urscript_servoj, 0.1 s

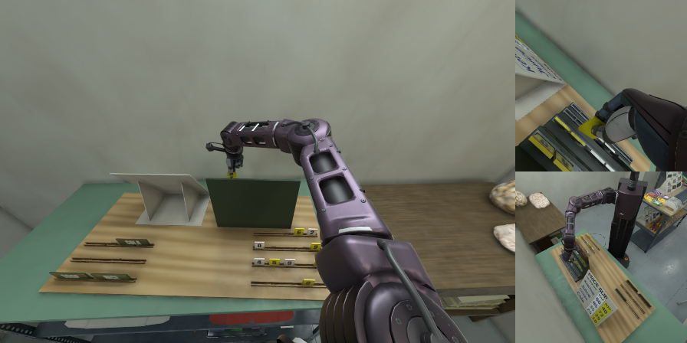R joints 101 40 -119 64 93 -61 59, 615 -286 238, -22 23 -95, 80 -51 -31, 0, tips 13 32 104, 20 44 106, 5 45 105, -8 35 47, -18 35 43. Torso joints 790. Base. Camera 121 -54 683, 63 -46 -63, -59 -81 0
servoj([1.7700, 0.7039, -2.0796, 1.1197, 1.6279, -1.0626, 1.0278])
rq_move(255)
set_thumb([0.013, 0.032, 0.104])
set_index([0.020, 0.044, 0.106])
set_middle([0.005, 0.045, 0.105])
set_ring([-0.008, 0.035, 0.047])
set_little([-0.018, 0.035, 0.043])
set_torso([0.790])
set_base([0.000, 0.000, 0.0000])

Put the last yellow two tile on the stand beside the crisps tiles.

servoj([1.6658, 0.6074, -2.1319, 1.0403, 1.5254, -1.0458, 1.2360])
set_thumb([0.014, 0.040, 0.101])
set_index([0.019, 0.038, 0.103])
set_middle([0.005, 0.041, 0.104])
set_ring([-0.008, 0.034, 0.048])
